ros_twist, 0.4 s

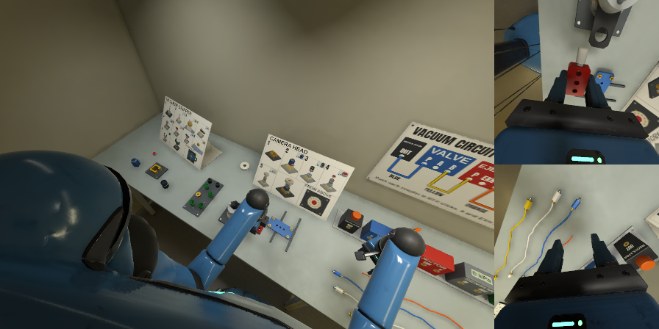R 436 -278 162, 0 0 -100, 71 70 0, 54. L 392 135 136, 0 -1 -100, 100 -9 0, 36. Base. Camera 99 33 916, 57 28 -77, 44 -90 0

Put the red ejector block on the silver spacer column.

right_twist: {linear: {x: 0.000, y: 0.000, z: 0.000}, angular: {x: 0.00, y: 0.00, z: 0.00}}
right_gripper: {position: 0.054}
left_twist: {linear: {x: 0.086, y: 0.230, z: 0.075}, angular: {x: 0.00, y: 0.00, z: 0.00}}
left_gripper: {position: 0.000}
cmd_vel: {linear: {x: 0.000, y: 0.000}, angular: {z: 0.000}}
